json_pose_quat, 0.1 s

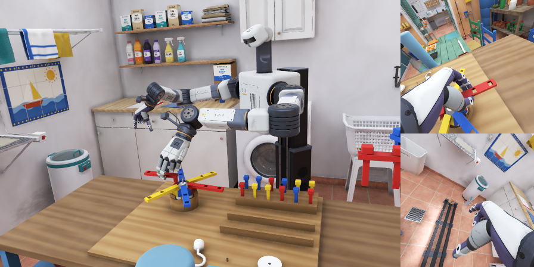R 583 -339 150, 3 2 -100, 51 -86 0, 72, tips 16 -12 123, 15 105 123, 6 43 75, -10 40 66, -22 39 59. L 644 260 129, 24 -24 -94, -70 -71 0, 16, tips 15 -32 124, 23 -63 125, 6 -63 125, -10 -42 56, -22 -41 51. Base. Camera 901 1292 570, -35 -89 -28, -92 38 -8
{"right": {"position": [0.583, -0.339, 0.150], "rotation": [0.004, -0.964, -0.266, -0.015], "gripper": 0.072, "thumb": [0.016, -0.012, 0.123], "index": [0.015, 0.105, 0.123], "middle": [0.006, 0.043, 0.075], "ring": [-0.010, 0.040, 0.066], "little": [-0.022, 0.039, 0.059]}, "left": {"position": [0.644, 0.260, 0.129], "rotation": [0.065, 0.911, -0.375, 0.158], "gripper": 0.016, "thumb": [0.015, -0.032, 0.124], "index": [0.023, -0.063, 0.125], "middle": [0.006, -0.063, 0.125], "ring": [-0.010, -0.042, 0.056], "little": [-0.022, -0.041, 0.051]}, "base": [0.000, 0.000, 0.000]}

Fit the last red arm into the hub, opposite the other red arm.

{"right": {"position": [0.582, -0.339, 0.151], "gripper": 0.071, "thumb": [0.015, -0.012, 0.123], "little": [-0.021, 0.039, 0.059]}, "left": {"position": [0.643, 0.261, 0.123], "rotation": [0.066, 0.911, -0.374, 0.160], "gripper": 0.001, "thumb": [0.016, -0.048, 0.119], "index": [0.022, -0.056, 0.122], "middle": [0.006, -0.054, 0.122], "ring": [-0.011, -0.042, 0.056], "little": [-0.021, -0.041, 0.051]}}
